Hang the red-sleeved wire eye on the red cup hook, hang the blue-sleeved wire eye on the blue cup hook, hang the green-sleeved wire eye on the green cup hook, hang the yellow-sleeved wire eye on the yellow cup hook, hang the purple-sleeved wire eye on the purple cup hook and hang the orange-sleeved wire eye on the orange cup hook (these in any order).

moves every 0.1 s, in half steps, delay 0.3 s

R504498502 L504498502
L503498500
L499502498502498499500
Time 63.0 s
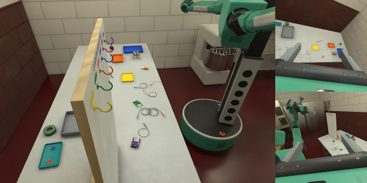C536 R610500611471507404404500529110e619579704 L587495497415549521512479597110e655532421

L491508492505496496500
L484516487508496493500
L477522480509494492500
L469530476512490490500e486518493
R503500500 L464540473514488485500e485522492
L458548473515486484500e478528490
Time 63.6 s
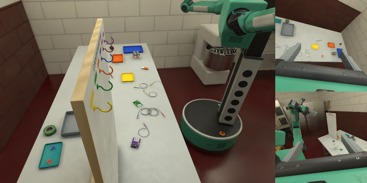C536 R610500611471507404404500529110e619579704 L584498495417551521509474596110e653533420

L451558471518484481500e471532491
L445568471519484479500e467534492
L445576473519482476500e464538492
L445588479519480473500e459540493
L443598486518480472500
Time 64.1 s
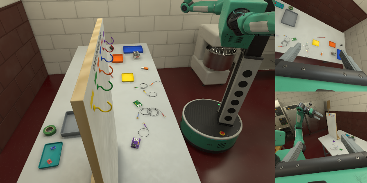C536 R610500611471507404404500529110e619579704 L571512487423561520491460591110e647541418

L444608493516480470500
L446616502515480468500e448546500
R504498502 L450622509511480467500e437550504
L453632519508480467500e433552508
L458636528505480466500e430554513
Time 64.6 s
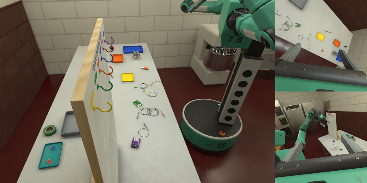C536 R610500611471507404404500529110e619579704 L554539483439577519464451579110e636553416

L463636537502480466500e422556520
Re498502501 L468636546499480469500e419554525
L472634553496482471500e418550531
L473630560491484474500e414550538
L477634565486484475500e408548550
